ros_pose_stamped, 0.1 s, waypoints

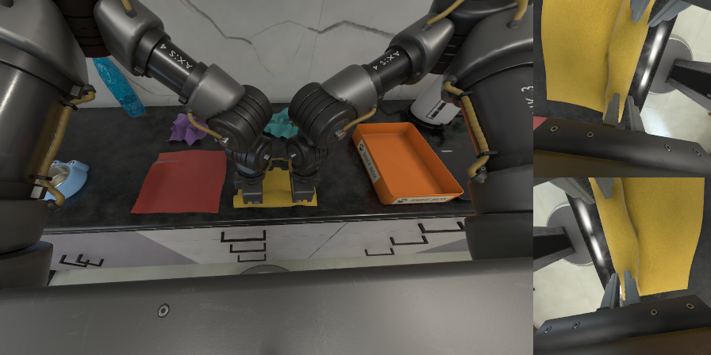R 364 -102 46, 0 0 -100, 100 -3 0, 10. L 366 18 47, 0 0 -100, -100 1 0, 11. Base. Head -3 56. Camera 121 -4 517, 56 -3 -83, -5 -100 0
right_pose: {position: {x: 0.3643, y: -0.1025, z: 0.0463}, orientation: {x: -0.717, y: -0.697, z: 0.001, w: 0.000}}
right_gripper: {position: 0.0096}
left_pose: {position: {x: 0.3663, y: 0.0178, z: 0.0468}, orientation: {x: 0.704, y: -0.711, z: -0.001, w: 0.001}}
left_gripper: {position: 0.0106}
base: {forward: 0.0000, left: 0.0000, turn_left: 0.000}
head: {pan: -0.054, tilt: 0.979}

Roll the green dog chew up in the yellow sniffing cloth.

right_pose: {position: {x: 0.3645, y: -0.1025, z: 0.0452}, orientation: {x: -0.716, y: -0.698, z: 0.003, w: 0.002}}
right_gripper: {position: 0.0098}
left_pose: {position: {x: 0.3664, y: 0.0178, z: 0.0451}, orientation: {x: 0.704, y: -0.711, z: -0.003, w: 0.002}}
base: {forward: 0.0000, left: 0.0000, turn_left: -0.001}
head: {pan: -0.058, tilt: 0.978}
